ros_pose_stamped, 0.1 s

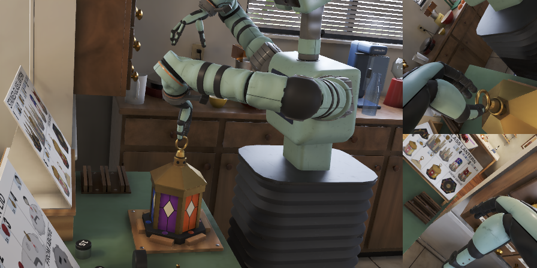R 346 -226 448, 0 0 -100, 100 0 0, 81, tips 13 -10 103, 18 89 104, 3 90 105. L 438 193 274, 0 0 -100, 43 90 0, 21, tips 13 -22 104, 17 -56 105, 4 -55 105. Base. Camera 712 1343 649, -26 -92 -30, -97 24 11
right_pose: {position: {x: 0.3458, y: -0.2264, z: 0.4484}, orientation: {x: 0.707, y: 0.707, z: 0.000, w: 0.000}}
right_gripper: {position: 0.0806}
right_thumb: {thumb_x: 0.0126, thumb_y: -0.0104, thumb_z: 0.1033}
right_index: {index_x: 0.0178, index_y: 0.0890, index_z: 0.1043}
right_middle: {middle_x: 0.0034, middle_y: 0.0896, middle_z: 0.1053}
left_pose: {position: {x: 0.4381, y: 0.1928, z: 0.2737}, orientation: {x: 0.218, y: 0.976, z: 0.000, w: 0.001}}
left_gripper: {position: 0.0207}
left_thumb: {thumb_x: 0.0127, thumb_y: -0.0220, thumb_z: 0.1041}
left_index: {index_x: 0.0174, index_y: -0.0559, index_z: 0.1053}
left_middle: {middle_x: 0.0036, middle_y: -0.0548, middle_z: 0.1049}
base: {forward: 0.0000, left: 0.0000, turn_left: 0.000}

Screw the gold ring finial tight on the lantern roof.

right_pose: {position: {x: 0.3459, y: -0.2265, z: 0.4480}, orientation: {x: 0.707, y: 0.707, z: 0.000, w: 0.000}}
right_thumb: {thumb_x: 0.0126, thumb_y: -0.0103, thumb_z: 0.1033}
left_pose: {position: {x: 0.4380, y: 0.1937, z: 0.2793}, orientation: {x: 0.059, y: 0.998, z: 0.004, w: -0.001}}
left_gripper: {position: 0.0234}
left_thumb: {thumb_x: 0.0127, thumb_y: -0.0210, thumb_z: 0.1041}
left_index: {index_x: 0.0174, index_y: -0.0576, index_z: 0.1053}
left_middle: {middle_x: 0.0036, middle_y: -0.0578, middle_z: 0.1049}
